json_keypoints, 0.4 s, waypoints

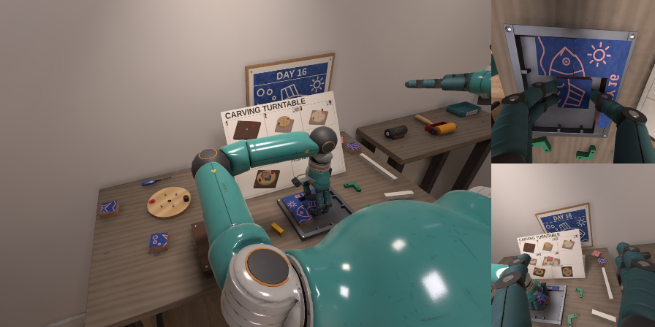R 337 -323 1217, 94 15 -31, 10 -98 -17, 126, tips 0 -75 146, 12 74 147, -12 74 147. L 394 -74 854, 0 0 -100, 100 -1 0, 44, tips 0 32 145, 12 -29 146, -12 -29 146. Base. Camera -111 316 1471, 76 -26 -59, -35 -94 -4
{"right": {"points": [224.1, -341.0, 1254.1, 329.4, -251.2, 1229.8, 344.4, -394.4, 1205.0], "thumb": [0.0, -74.9, 145.6], "index": [11.5, 73.6, 146.7], "middle": [-11.5, 73.6, 146.7]}, "left": {"points": [393.5, -73.9, 973.9, 425.6, -74.5, 854.0, 361.8, -73.8, 853.9], "thumb": [0.0, 31.8, 145.2], "index": [11.5, -29.1, 146.3], "middle": [-11.5, -29.1, 146.4]}, "base": [0.0, 0.0, 0.000]}

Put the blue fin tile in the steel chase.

{"right": {"points": [224.0, -340.9, 1254.1, 329.3, -251.1, 1229.8, 344.3, -394.3, 1205.0]}, "left": {"points": [393.1, -71.9, 968.3, 417.8, -72.6, 848.4, 368.9, -72.1, 848.3], "thumb": [0.0, 26.1, 144.4], "index": [11.5, -24.6, 145.8], "middle": [-11.5, -24.6, 145.9]}}
